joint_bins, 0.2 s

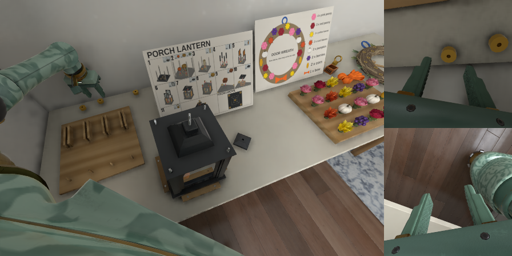R joints 94 94 -90 140 119 -104 -4, 300 -369 201, 1 0 -100, -99 12 -1, 48. L joints 42 66 -37 60 95 -82 35, 468 633 55, 16 7 -99, -44 90 -1, 49. Torso joints 309. Base. Head 24 55. Camera 143 29 574, 52 23 -82, 40 -92 0

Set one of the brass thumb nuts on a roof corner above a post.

128 128 128 128 128 128 128 112 128 125 128 123 126 131 125 113 128 128 128 128 128 128
